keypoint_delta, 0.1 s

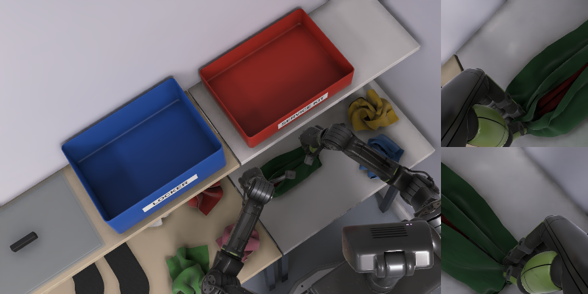R 112 1900 727, 8 98 -16, -67 18 72, 0, tips 15 40 124, 21 52 126, 4 48 126, -13 47 122, -27 49 110. L -53 1900 611, 13 98 -14, 39 -18 -90, 0, tips 15 -36 125, 22 -50 126, 3 -47 126, -13 -47 122, -28 -49 110. Base. Camera 1932, -9 92 37, 100 10 0

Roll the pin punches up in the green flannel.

R504486491494504512494502512t505533483i498478490m501489494l500500500 L508487493488504510488502510t504464482i497519491m503510494l500500500 B500500500
